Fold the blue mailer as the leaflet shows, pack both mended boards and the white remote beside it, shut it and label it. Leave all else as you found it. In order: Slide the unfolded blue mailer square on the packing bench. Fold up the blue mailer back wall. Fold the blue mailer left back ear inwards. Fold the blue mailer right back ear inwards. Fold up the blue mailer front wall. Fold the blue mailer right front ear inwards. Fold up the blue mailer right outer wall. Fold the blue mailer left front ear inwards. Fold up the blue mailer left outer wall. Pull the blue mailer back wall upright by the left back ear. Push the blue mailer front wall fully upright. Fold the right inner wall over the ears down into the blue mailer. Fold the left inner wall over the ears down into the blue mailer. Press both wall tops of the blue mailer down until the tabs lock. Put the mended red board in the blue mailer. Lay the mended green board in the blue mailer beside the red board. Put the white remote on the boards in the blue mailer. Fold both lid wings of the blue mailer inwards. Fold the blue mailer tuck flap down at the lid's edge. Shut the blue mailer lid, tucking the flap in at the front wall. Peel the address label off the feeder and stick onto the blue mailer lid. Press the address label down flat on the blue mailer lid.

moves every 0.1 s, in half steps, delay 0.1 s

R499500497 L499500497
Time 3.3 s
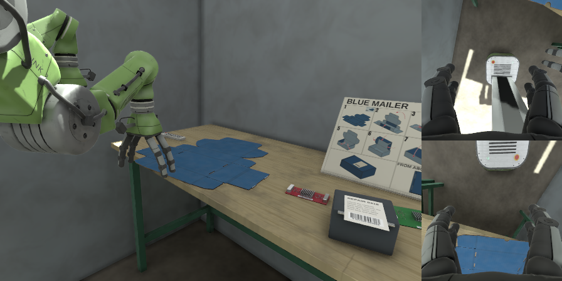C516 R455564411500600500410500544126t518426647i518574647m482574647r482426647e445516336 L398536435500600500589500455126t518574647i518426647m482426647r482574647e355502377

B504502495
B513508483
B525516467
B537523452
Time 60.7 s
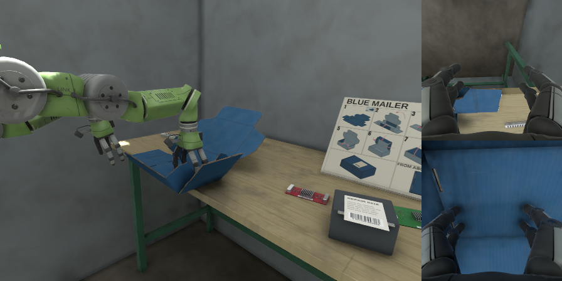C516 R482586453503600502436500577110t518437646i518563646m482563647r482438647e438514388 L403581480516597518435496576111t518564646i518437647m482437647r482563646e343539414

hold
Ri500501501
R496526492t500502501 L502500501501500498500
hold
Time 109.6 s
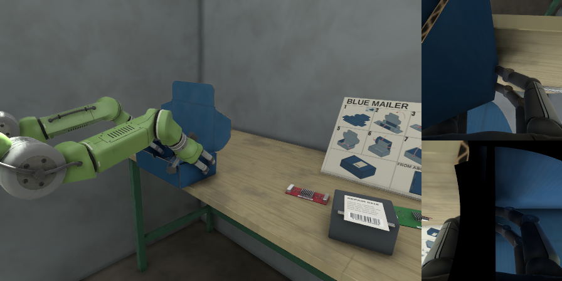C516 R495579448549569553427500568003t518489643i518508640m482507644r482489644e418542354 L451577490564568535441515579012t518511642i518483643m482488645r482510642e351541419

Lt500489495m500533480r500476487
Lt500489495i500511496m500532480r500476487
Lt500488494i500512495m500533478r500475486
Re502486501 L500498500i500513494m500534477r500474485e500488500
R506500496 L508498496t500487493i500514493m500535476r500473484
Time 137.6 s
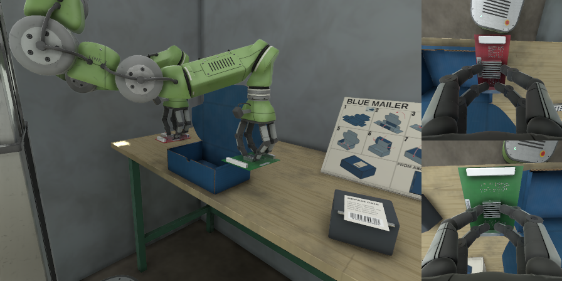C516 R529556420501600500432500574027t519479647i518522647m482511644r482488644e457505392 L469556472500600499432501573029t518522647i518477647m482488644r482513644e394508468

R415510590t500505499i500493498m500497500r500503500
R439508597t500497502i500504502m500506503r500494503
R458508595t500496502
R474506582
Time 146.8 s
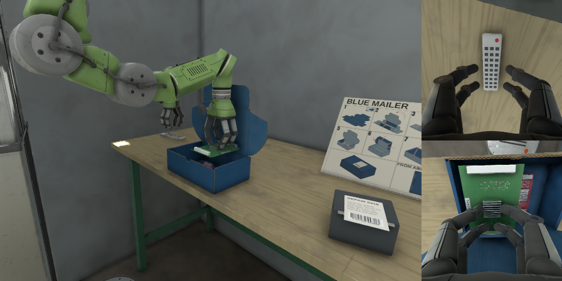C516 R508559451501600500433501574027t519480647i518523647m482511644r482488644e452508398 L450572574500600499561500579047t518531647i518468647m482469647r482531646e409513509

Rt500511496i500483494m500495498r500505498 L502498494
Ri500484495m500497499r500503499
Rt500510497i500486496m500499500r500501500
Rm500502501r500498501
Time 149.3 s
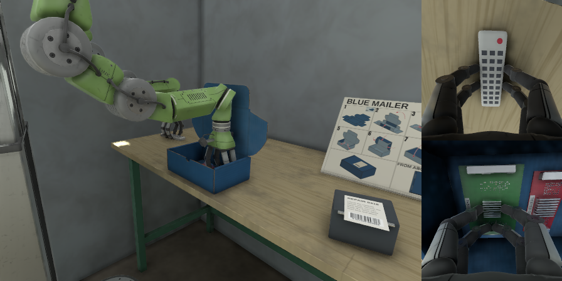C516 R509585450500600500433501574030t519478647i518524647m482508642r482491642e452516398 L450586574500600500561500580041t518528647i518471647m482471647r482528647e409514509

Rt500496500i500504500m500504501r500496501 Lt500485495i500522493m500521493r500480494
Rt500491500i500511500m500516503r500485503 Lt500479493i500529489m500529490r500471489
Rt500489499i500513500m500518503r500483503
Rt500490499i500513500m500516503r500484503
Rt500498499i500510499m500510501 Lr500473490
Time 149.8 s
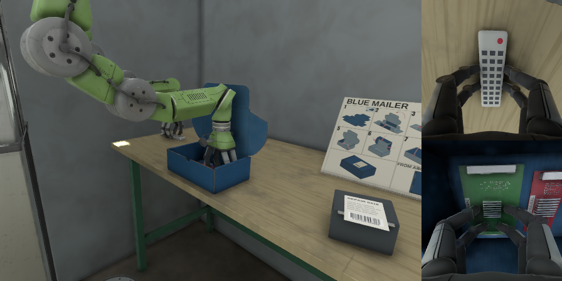C516 R509585450500600500433501574046t519470647i518531647m482520645r482480645e452517398 L450586574500600500561500580037t518527646i518473646m482473646r482527646e409514509

Rt500502500m500505501r500495501
Rt500504500
Ri500496500
Ri500492501m500501500
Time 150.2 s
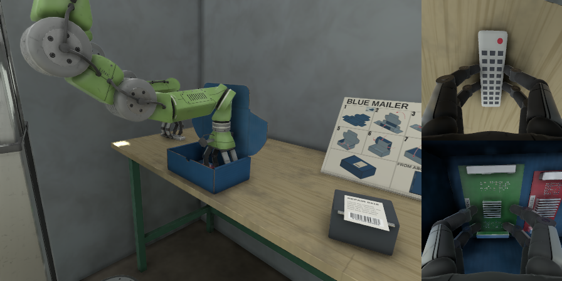C516 R509585450501600500433501574057t519468647i518541646m482529646r482471647e452517398 L450586574500600500561500580037t518527646i518473646m482473646r482527646e409514509

Ri500491501m500501500
Ri500493500
Ri500495500
Ri500496500
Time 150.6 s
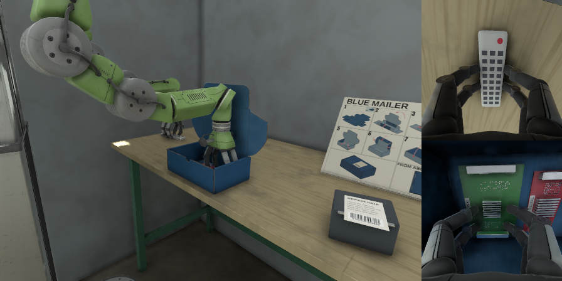C516 R509585450501600500433500574048t519469647i518533647m482530646r482470647e452517398 L450586574500600500561500580037t518527646i518473646m482473646r482527646e409514509

Ri500498500
Rr500499500
Ri500501500
L499496497
R499490497 L499484497
R499478497 L499468497
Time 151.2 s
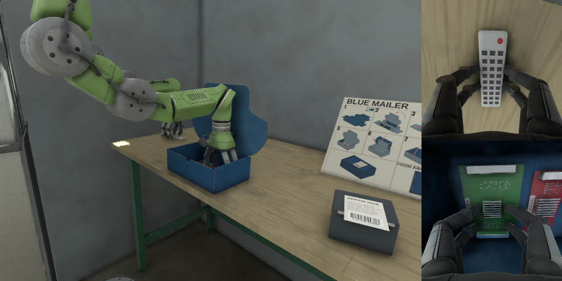C516 R509585450501600500433501574045t519469647i518530646m482530646r482470647e452517398 L450586574500600500561500580037t518527646i518473646m482473646r482527646e409514509

R499460497 L501448498
R499444497 L501434496500502500500
R501424498 L510438485500506500500
R498410499 L523456468500510500500
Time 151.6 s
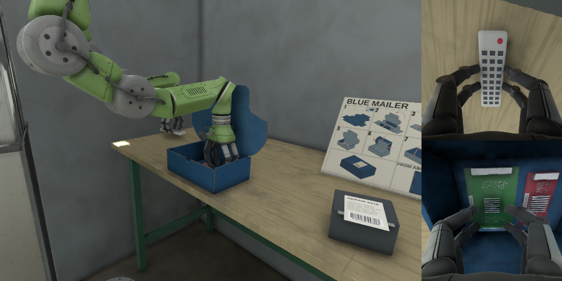C516 R509577450501600500433501574046t519469647i518531646m482530646r482469647e452514397 L450576574500600500561500579037t518527646i518473646m482473646r482527646e409512508

R497416497 L543470448500520500500
R495434496 L561476429500528500500
R483460487 L569478417499532502500
R466482477 L571478413499532502500
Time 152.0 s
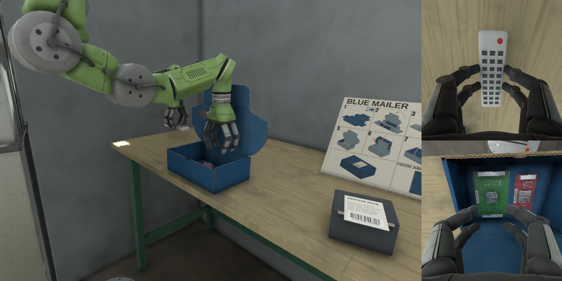C516 R508561450501600500433501574046t519469646i518531646m482530646r482469647e452508398 L458569564500600501571499570037t518527646i518473646m482473646r482527646e411512503

R454496468 L560478424500526500500
R450500467 L545484442498520499500
R464500476 L525490467498512499500
R483500489 L509496486
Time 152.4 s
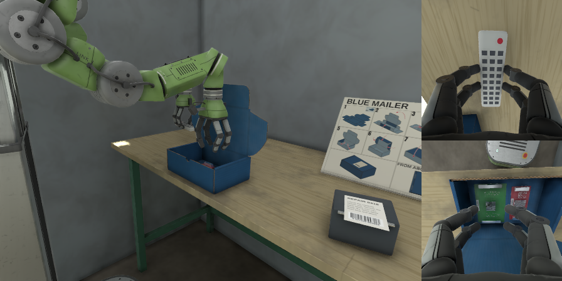C516 R500559445501600500433501574046t519469646i518531646m482530646r482469647e445508391 L471566549499600501583500556037t518527646i518473646m482473646r482527646e415511496

hold
L500500500
hold
hold
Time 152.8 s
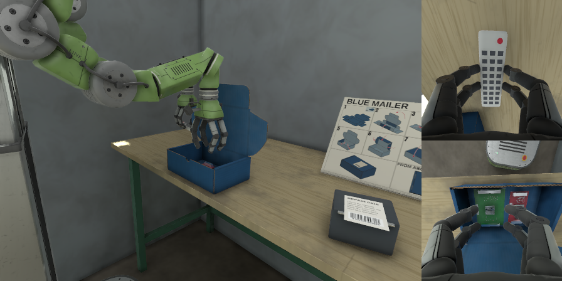C516 R498559444501600500433501574046t519469646i518531646m482530646r482469647e443507390 L473566548500600500584500554037t518527646i518473646m482473646r482527646e416511496

hold
L497496497
hold
L498498499
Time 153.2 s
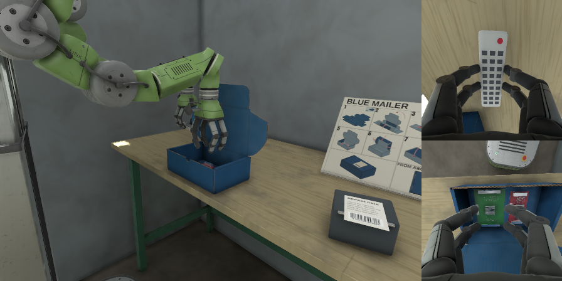C516 R498559443501600500433501574046t519469646i518531646m482530646r482469647e443507390 L473565547500600500584500554037t518527646i518473646m482473646r482527646e416511496

hold
hold
B499499501
B494493504
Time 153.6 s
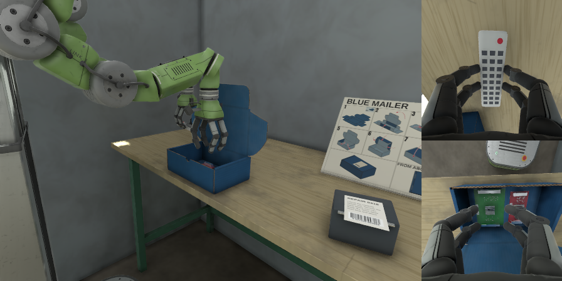C516 R498559443501600500433501574046t519469646i518531646m482530646r482469647e443507390 L473565548500600500584500554037t518527646i518473646m482473646r482527646e415511496

B486483510
B477471516
B469462522
B463455525
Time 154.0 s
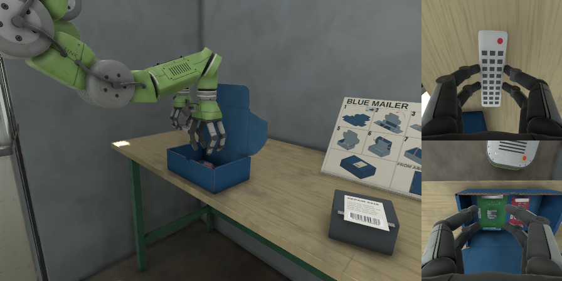C516 R496559438501600499430501572046t519469646i518531646m482530646r482469647e443507383 L467566541500600500582501557037t518527646i518473646m482473646r482527646e412511488

B460451528
B460450528
B462452528
R500502504498500499500 B467458525
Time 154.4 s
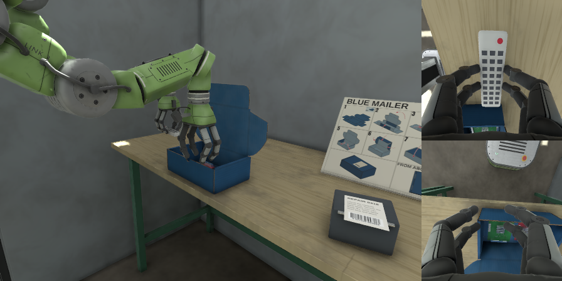C516 R491559418501600500425500566046t519469646i518531646m482530646r482469647e443507362 L454565518500600500578500563037t518527646i518473646m482473646r482527646e404511464

B473466520
B480475514
B488485508
hold
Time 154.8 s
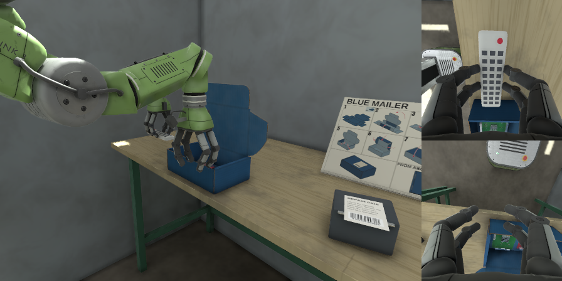C516 R490559406501600500421501562046t519469646i518531646m482530646r482469647e444507346 L447565504500600501574500567037t518527646i518473646m482473646r482527646e399511446

hold
hold
hold
Li500527490m500526491r500472489
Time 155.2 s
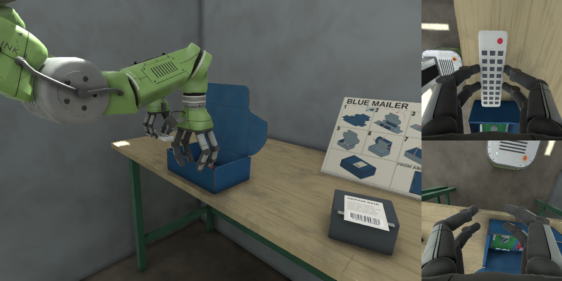C516 R490559407501600499421501562046t519469646i518531646m482530646r482469647e444507345 L447566506500600500574500567037t518527646i518473646m482473646r482527646e399511444

R499496491
hold
hold
hold
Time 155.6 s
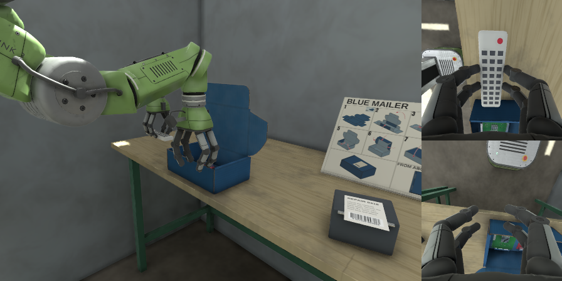C516 R490559406501600500421501562046t519469646i518531646m482530646r482469647e444507345 L446565504500600500574500567037t518526646i518473646m482473646r482526646e399511444

hold
L511486487
L526470469
L546452451
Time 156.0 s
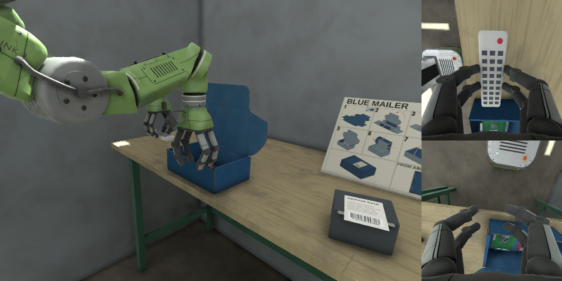C516 R490559407501600499421501562046t519469646i518531646m482530646r482469647e444507345 L448564503500600500574500567037t518526646i518473646m482473646r482526646e399511444

L562444437
L576446426
L586454419
L591466414
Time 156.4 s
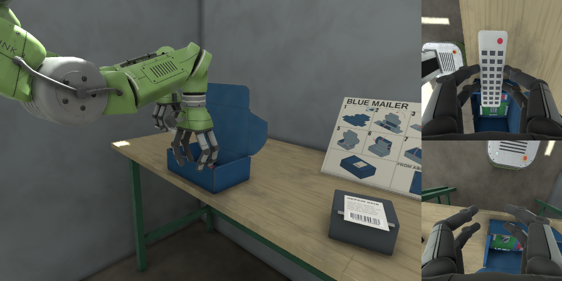C516 R490559406501600499421501562046t519469646i518531646m482530646r482469647e444507345 L462554490500600501574500567037t518526646i518473646m482473646r482526646e404506440

L593480411
L593496409
L590510412
L584526418
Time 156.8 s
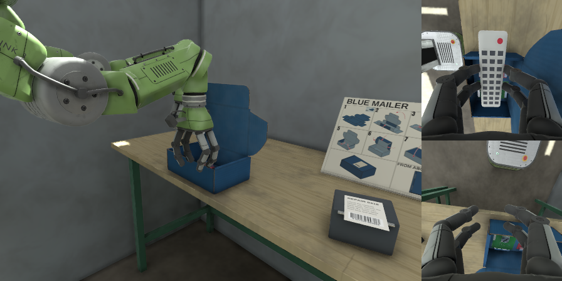C516 R490559406501600499421501562046t519469646i518531646m482530646r482469647e444507345 L481551472499600500574500567037t518526646i518473646m482473646r482526646e414501435

L574534427
L557534444
L538526461
L518514481
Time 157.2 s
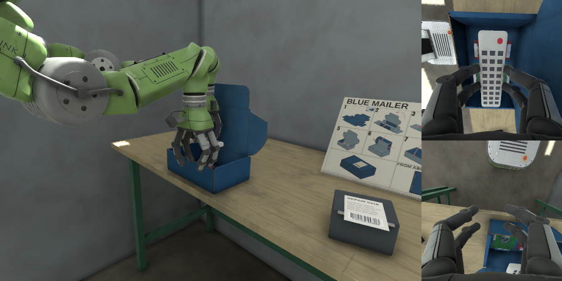C516 R490559406501600499421501562046t519469646i518531646m482530646r482469647e444507345 L496558458499600500574501567037t518526646i518473646m482473646r482526646e424500431

hold
hold
hold
hold
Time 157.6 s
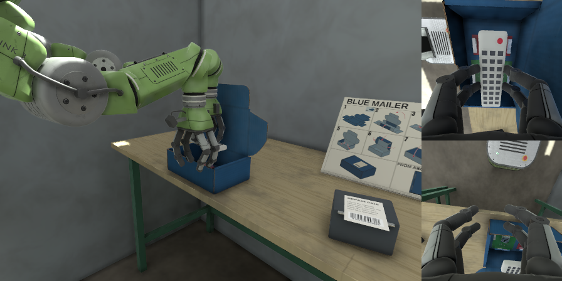C516 R490559406501600499421501562046t519469646i518531646m482530646r482469647e444507345 L498559456499600500574500567037t518526646i518473646m482473646r482526646e425500430

L498498499
hold
L497500501
hold
hold
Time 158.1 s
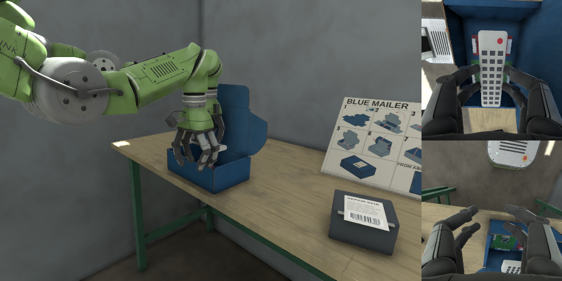C516 R490559406501600499421501562046t519469646i518531646m482530646r482469647e444507345 L498559457500600500574500567037t518526646i518473646m482473646r482526646e425500430

hold
L497520497
L497544497
L497568497
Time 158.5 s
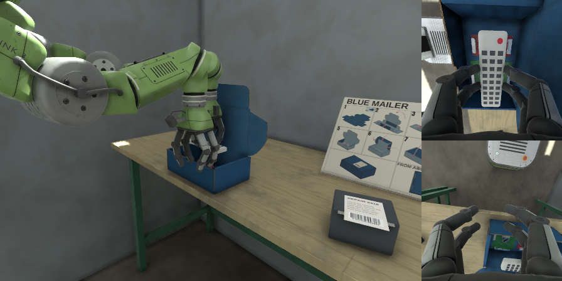C516 R490559406501600499421501562046t519469646i518531646m482530646r482469647e444507345 L497562456499600500574500567037t518526646i518473646m482473646r482526646e425501430

L498576499
L498568499
L498552499
L498536499
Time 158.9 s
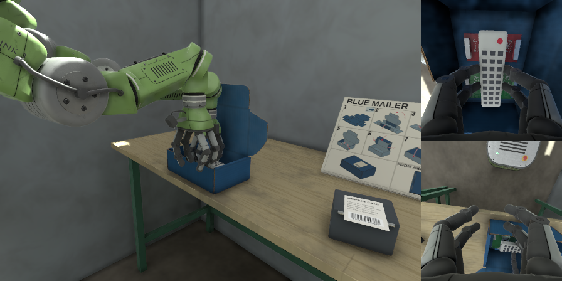C516 R490559406501600499421501562046t519469646i518531646m482530646r482469647e444507345 L498577456499600500574501567037t518526646i518473646m482473646r482526646e426505430

L496528499
L498512499
hold
hold
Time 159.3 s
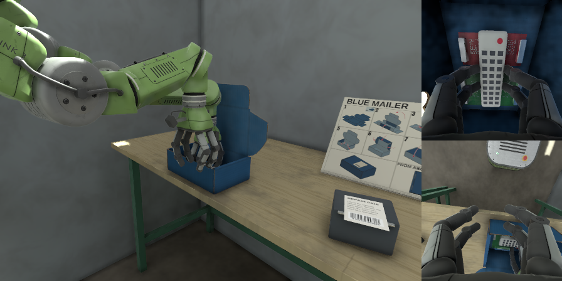C516 R490559406501600499421501562046t519469646i518531646m482530646r482469647e444507345 L497582456500600500574500567037t518526646i518473646m482473646r482526646e426506430

R509482505502492501500t500503500i500498500m500497500r500503500 L498498499t500485495i500521494m500520494r500478492
R521460512504482500500t500508500i500492500m500492500r500509500 Lt500495499i500507499m500507499r500492498
R537436522507472498500t500512500i500488500m500488500r500512500 Lt500501500i500499500m500499500r500501500
R549420529509462499500t500511500i500488500m500489500r500511500e542480543 L498496499i500499500m500499500
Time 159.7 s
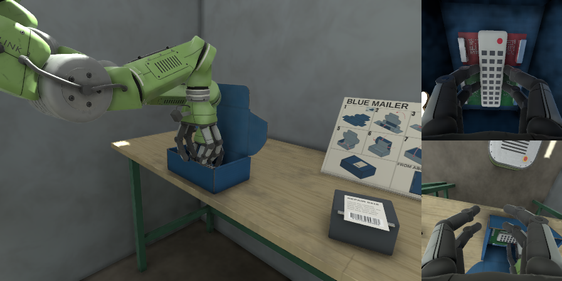C516 R493554408501600502416500555037t519474647i518527646m482526646r482474647e446506346 L498582456500600500574500567039t518527646i518472646m482472646r482527646e426506430

R563410536511452500500t500505499i500493498m500493498r500508498e555476552 L498486499t500502500i500499500m500499500r500502500
R574404542513444500500t500501500i500499500m500499500r500502500e566464558 L498472499t500502500i500499500m500499500r500502500e500498500
R581406547513440500500t500502499i500497499m500497499r500504499e576450560 L498452499t500506500i500495500m500495500r500506500e502498501
R584416548515436499500t500510497i500487496m500487496r500513496e546472536 L496438499t500507500i500493500m500493500r500507500e496488500
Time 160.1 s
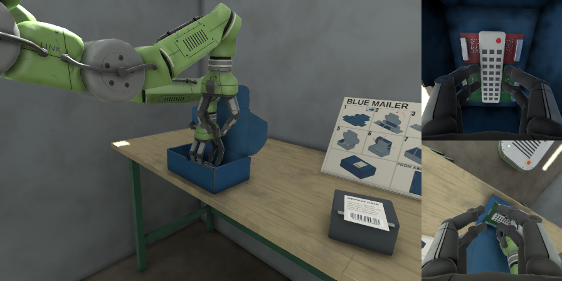C516 R507535416498600509402496522021t519482646i518519646m482518646r482482646e456500356 L498578456500600500574500567043t518530646i518471646m482471646r482529646e426506430

R591426553518430498500t500499500i500501500m500501500r500501500e588440556 L496418500e500488500
R596436557517426500500t500505498i500492497m500492497r500509497 L489408500498500499500
R596456557515426499500t500496502i500505503m500506503r500493503 L467422503496500499500
R592476556518430498500i500503502r500495502 L443436509496500499500
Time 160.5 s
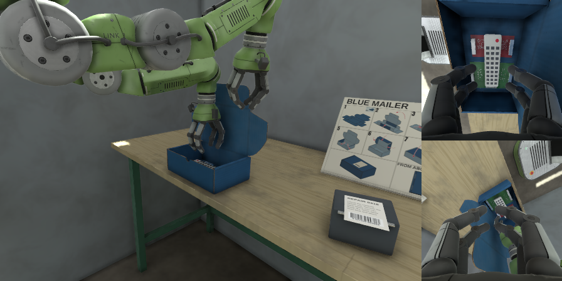C516 R526521428490598518405496470011t519486645i518513644m482512644r482490644e474488368 L496561456501600500574499567056t518536646i518464646m482464646r482536646e424505429

R573498546516442497500 L415444516493498495500
R549514535511454498500 L399440525492496493500
R520532527505466498500 L400430540488496491500
R504538518503478497500 L415420556486496491500
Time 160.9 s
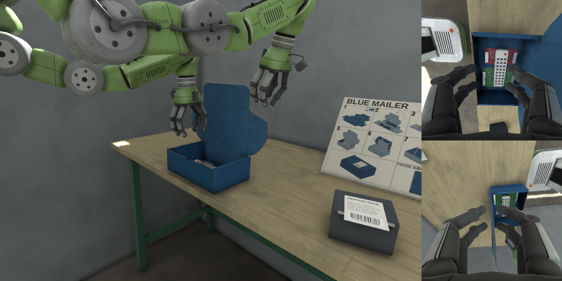C516 R541521437482596521424499435017t519484646i518516646m482517647r482484647e492481378 L480549461506600496573498569056t518536646i518464646m482464646r482536646e410507429

R496530511501488496500 L447414579486494491500
L479416592486494491500
L510422604489494490500
L529434607491496490500
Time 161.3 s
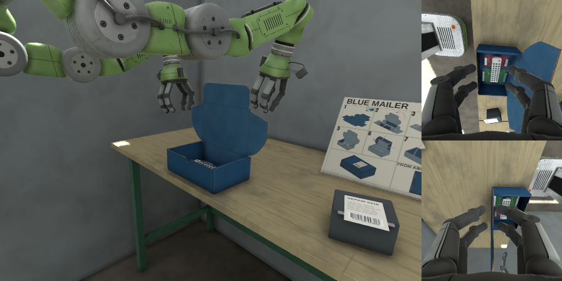C516 R540526439481596520430501429017t519484646i518516646m482517647r482484647e493483380 L471531477515598487570499572056t518536646i518464646m482464646r482536646e405498437

L538446599492498493500
L540456587494498493500
L535476562498500495500
L527494542500506496500
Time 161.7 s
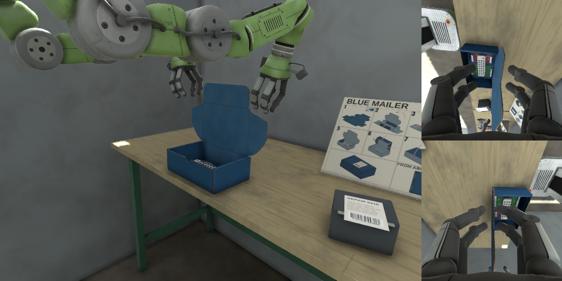C516 R541526440482596520429501429017t519484646i518516646m482517647r482484647e493483380 L480521497519596481569500573056t518536646i518464646m482464646r482536646e414484454

L522518517501512496500
L516532504503514497500
L508528495503510499500
Le506494502
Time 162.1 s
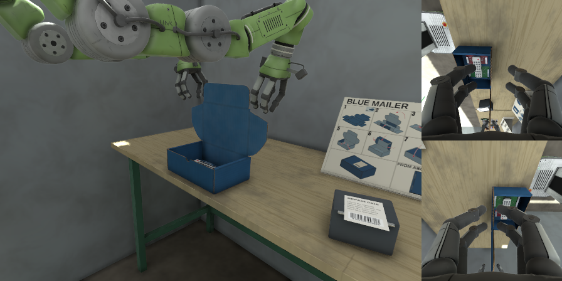C516 R541526440482596520429501429017t519484646i518516646m482517647r482484647e493484380 L484525501519596480574499567056t518536646i518464646m482464646r482536646e419483459

hold
R497498497
hold
hold
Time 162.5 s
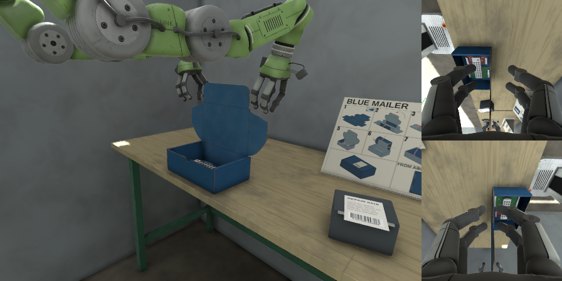C516 R541526439482596520429501429017t519484646i518516646m482517647r482484647e493484380 L484526501519596480575499566056t518536646i518464646m482464646r482536646e419483459

hold
R496498499
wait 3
R493512495502504501500 L500512489500498500500t500495500i500505500m500505500r500495500
R491528497502506501500 L504528484500496500500t500489500i500511500m500511500r500489500
R487542500 L506542483t500489500i500512500m500512500r500489500
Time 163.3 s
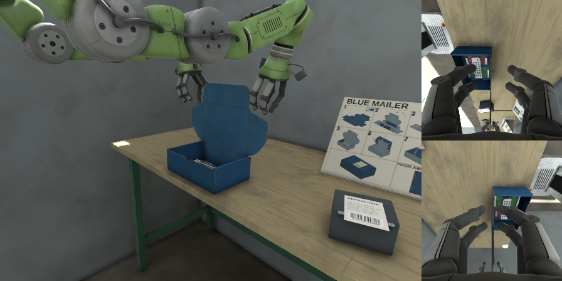C516 R540528439482596521428501430017t519484646i518516646m482517647r482484647e493484380 L484528500519596480574499567052t518534646i518466646m482466646r482534646e419484458

R489544507 L507546488t500489500i500512500m500512500r500489500
R488546508 L506546489t500489500i500512500m500511500r500489500
R491538507 L505538491t500499500i500503500m500503500r500498500
R492524504 L503524492t500492498i500512496m500512496r500488497
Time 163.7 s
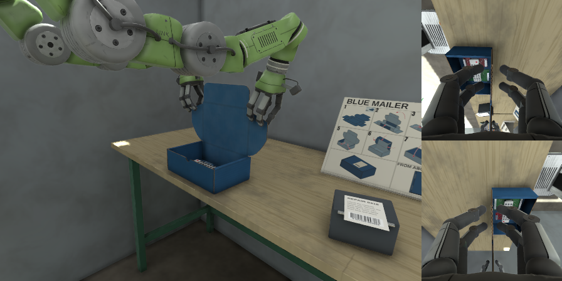C516 R538537441481596521428501431017t519484646i518516646m482517647r482484647e491490379 L486537498519596480574499568024t518519646i518480647m482480646r482521646e419489457

Lt500497500i500503500m500503500r500498500
R497498497 Lm500503501r500497501
Lt500499500i500501500m500501500r500499500
Rt500502500i500498500m500497500r500503500 Lt500500501i500500501m500500501r500500501
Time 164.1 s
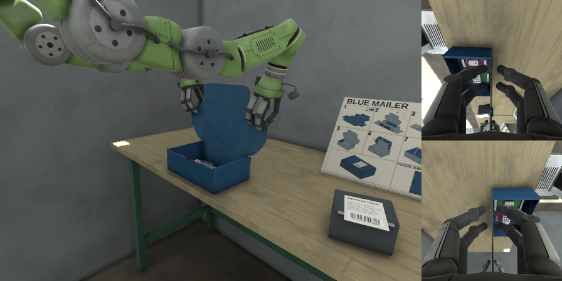C516 R538539441482596521428501431017t519484646i518516646m482517647r482484647e490492379 L487539497520596480574499567016t518516646i518484646m482484646r482517646e419491456

Rt500505500i500496500m500495500r500505500 Lt500496501i500504501m500504501r500496501
Rm500495500r500505500 Lt500497501i500503501m500503501r500497501
Rt500505500i500496500m500495500r500505500 Lt500495500i500505500m500504500r500496500
Rt500504500i500496500m500495500r500505500 Lt500494500i500506500m500506500r500494500
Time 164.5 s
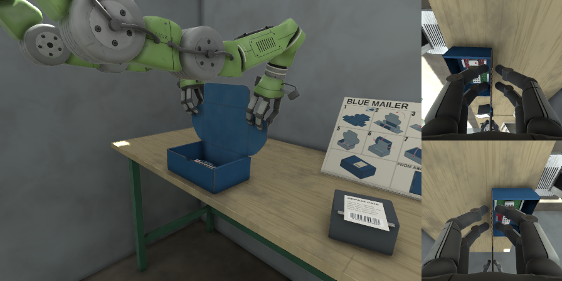C516 R538539441482596521428501431009t519488646i518513646m482513647r482488647e490492379 L487539497520596480574499568010t518513647i518487647m482487647r482514647e419491456

Rt500504500i500496500m500495500r500505500 Li500505500
Rt500504500i500496500m500494500r500505500 Lt500495500i500505500m500505500r500495500
Rt500504500i500495500m500495500r500505500 Li500505500m500505500r500494500
Rt499500500i500495500m500499499r500501499 Lt500494498i500508497m500508497r500493497
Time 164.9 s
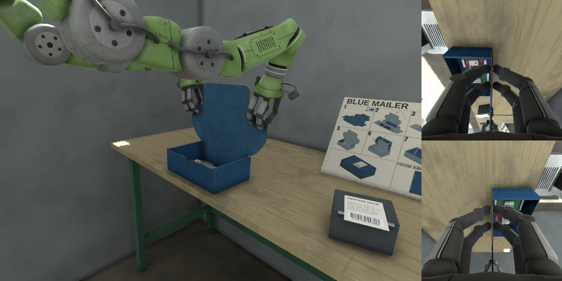C516 R538539441482596521428501431001t519492647i518509647m482509648r482492647e490492379 L487539497520596480574499568001t518508647i518492647m482492647r482509647e419491456

Rt500506497i500491496m500489495r500510495 Lt500483491i500524487m500523487r500478488
Rt500517491i500476486m500474485r500526485 Lt500474483i500536474m500536474r500465475
Rt500527483i500465475m500462473r500538473 Lt500471480i500539469m500539470r500462471
Rt500528481i500463472m500460470r500540470 Lt500472481i500539470m500538471r500463472
Rt500527482r500539471 Li500538471m500538472r500463473
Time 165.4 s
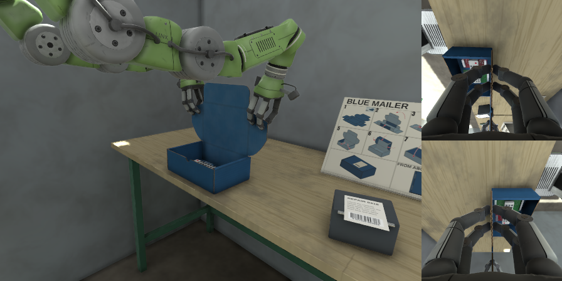C516 R538540441482596521428501431000t518494646i518507646m482507646r482494646e490492379 L487540497519596480574499567000t518506646i518494646m482494646r482506646e419491456

Rm500461471 Lt500473482
R497498497
R495498496500504500500 L497498497500494500500
R488498491500530500500 L491498490501470498500
R480498486503558499500 L484498481501444496500
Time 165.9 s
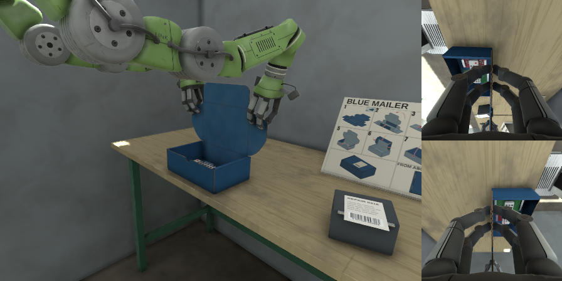C516 R537539441482596521427501432000t518495645i518507646m482506646r482494646e490492379 L487540497520596480573499568000t518506646i518494646m482494646r482506646e419491456

R470498483505576498500 L479498471501426496500
R463498484504584500500 L480498467501418496500
R464498489504586500500 L487498467500414494500
R465502496504588501500 L493500467500412494500
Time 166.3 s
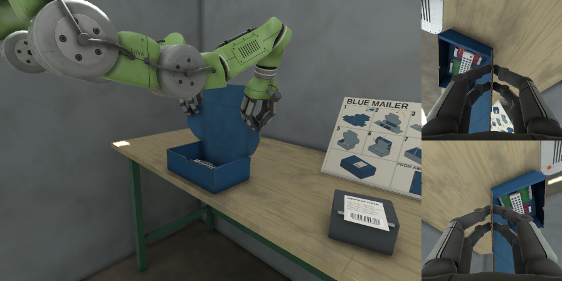C516 R533539439496595529403503475000t518494646i518506645m482507646r482495646e479501372 L484540493528596494533497594000t518506646i518494646m482494646r482506646e411500446

R467504503506588502500 L499502468498414495500
R467502507506588502500 L503502469498414495500
R469502510508588501500 L505502468498414493500
R471502510508584501500 L505500468500416489500
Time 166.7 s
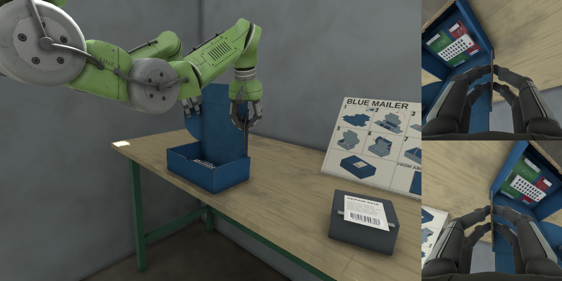C516 R527540439514594529407503537000t518494646i518506645m482507646r482495646e468507367 L483540487530595512471497596000t518506646i518494646m482494646r482506646e405505435

R471504504514568497500 L498504470504434484500
R470512493519548488500 L488512470511456476500
R463526478529524474500e425550421 L472526466523480466500
R456536462538506461500 L459538461535496457500
